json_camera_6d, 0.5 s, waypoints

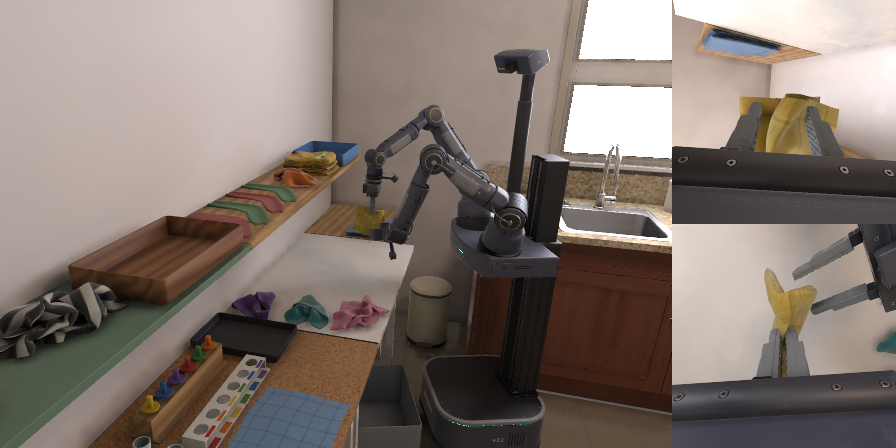R 156 -57 2077, -1 95 33, -19 32 -93, 4. L 174 41 2062, -23 2 97, -97 7 -23, 45. Base. Camera 1670, 1 -94 -33
{"right": {"position": [0.156, -0.057, 2.077], "rotation": [0.981, 0.076, -0.177, -0.192, 0.317, -0.929], "gripper": 0.004}, "left": {"position": [0.174, 0.041, 2.062], "rotation": [0.072, 0.997, 0.002, -0.969, 0.070, -0.235], "gripper": 0.045}, "base": [0.000, 0.000, 0.000]}

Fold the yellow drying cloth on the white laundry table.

{"right": {"position": [0.156, -0.057, 2.077], "rotation": [0.981, 0.077, -0.177, -0.192, 0.318, -0.928], "gripper": 0.006}, "left": {"position": [0.173, 0.041, 2.066], "rotation": [0.071, 0.997, 0.002, -0.970, 0.070, -0.235], "gripper": 0.020}, "base": [0.000, 0.000, 0.000]}
